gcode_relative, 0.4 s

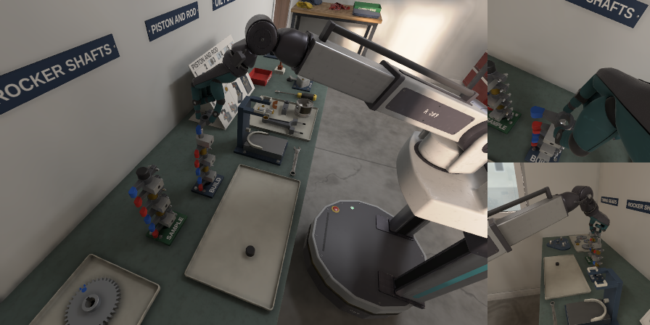R 758 327 290, -2 36 -93, 100 2 -1, 7, tips 15 26 122, 16 64 123, 7 33 70, -7 29 64, -17 31 57. Base. Camera 499 749 624, 22 -66 -72, -93 -36 4

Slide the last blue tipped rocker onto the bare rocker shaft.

G91 G1 X16.6 Y0.6 Z-16.8 A-0.1 B-0.3 C-0.2 S0.0
